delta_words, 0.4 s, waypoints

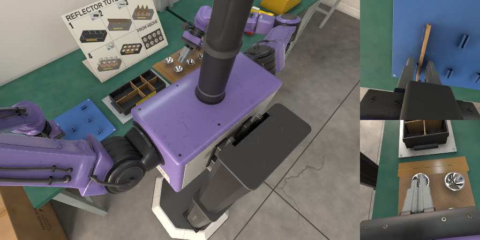R 27 666 741, -47 71 -53, -75 0 66, 4. L -428 695 296, 0 100 0, 73 0 68, 25. Base. Camera 726, 2 86 52, 100 -3 0

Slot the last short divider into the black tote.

R right 0 open 3 L up 5 near 1 close 25 B500500500
